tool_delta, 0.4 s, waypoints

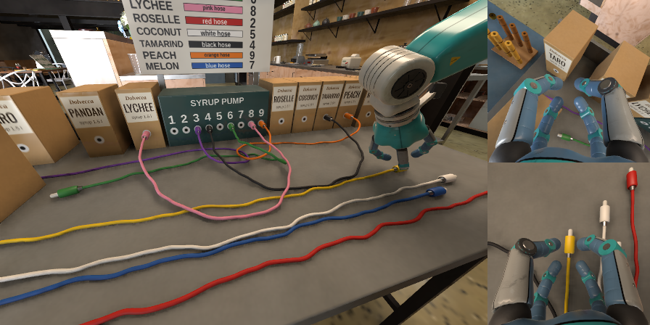R 354 191 344, 60 77 22, -27 45 -85, 33, tips 0 -23 123, 23 0 123, 0 23 123, -23 0 123. L -441 6 309, -47 66 58, 5 -64 77, 25, tips 0 19 123, 19 0 123, 0 -19 123, -20 0 124. Base. Head -26 32. Camera 241, 0 52 85, 100 0 0

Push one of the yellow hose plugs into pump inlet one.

R503499530497503505501t500500500i501500500m500500500r500500500 L500500500500500500499t500500500i500500500m500500500r500500500 B500500500 E502500
